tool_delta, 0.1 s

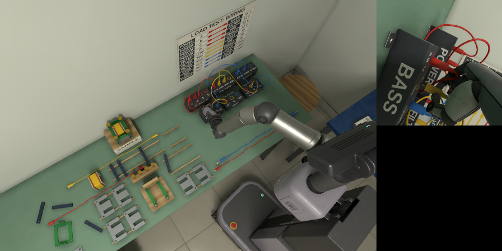R 141 1261 659, 38 47 80, -89 -6 45, 1, tips 14 29 90, 15 47 92, 6 38 53, -9 36 47. Base. Camera 1329, 1 92 40, 100 -1 0

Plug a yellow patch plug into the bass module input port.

R506500502496499507499t503517490i504483488m500500500r500500500
